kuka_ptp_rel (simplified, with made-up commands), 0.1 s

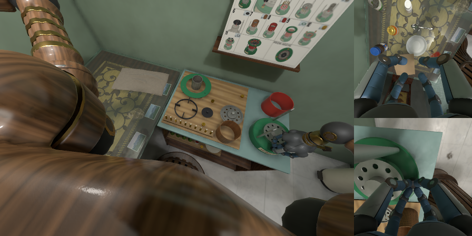R joints 89 95 -118 130 75 -66 -97, 425 -467 864, 0 0 -100, -76 65 0, 13, tips 0 -16 179, 16 -1 179, 0 16 179, -15 1 178. L joints 45 99 71 115 -106 -103 -11, -8 733 1211, 0 0 -100, 88 -47 0, 50, tips 0 35 179, 35 0 178, 0 -35 178, -34 0 178. Torso joints 332. Base. Camera 89 24 1554, 39 16 -91, 37 -93 0

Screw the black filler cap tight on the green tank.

R: PTP_REL {A1 0.49, A2 -1.39, A3 0.55, A4 -0.14, A5 -0.65, A6 -1.34, A7 10.17}
R: GRIP(12.3)
L: PTP_REL {A1 -0.02, A2 -0.19, A3 0.13, A4 0.12, A5 0.20, A6 0.06, A7 -0.03}
L: GRIP(50.5)
SET_torso({t1 2.0})
